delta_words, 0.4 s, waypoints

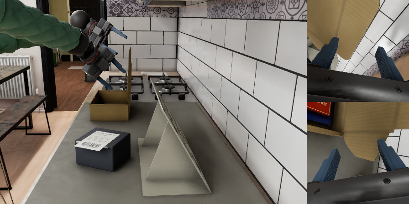R -136 223 1071, 56 68 46, 58 -73 37, 68. L -141 114 1246, 84 44 -32, 51 -84 17, 68. Base. Camera 414, 0 28 96, 100 -1 0

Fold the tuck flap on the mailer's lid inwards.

R right 10 up 18 near 29 tipaway 12 cw 13 tipright 4 L right 21 up 23 near 10 tipaway 0 B500500500
